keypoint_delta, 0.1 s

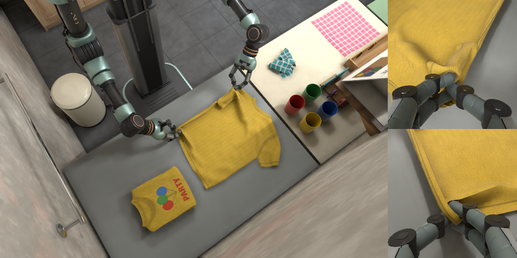R -66 1158 393, 63 76 16, 24 1 -97, 0, tips 0 -6 146, 12 3 147, -12 5 148. L 191 1116 589, -28 78 -56, -89 0 45, 0, tips 0 2 146, 12 -5 147, -12 -6 148. Base. Camera 1197, 1 94 33, 100 -1 0

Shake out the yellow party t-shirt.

R495503511495504500496504501t500527483i500477486m500475486 L491513513495506511502506505t500473482i500521488m500524487 B500500500
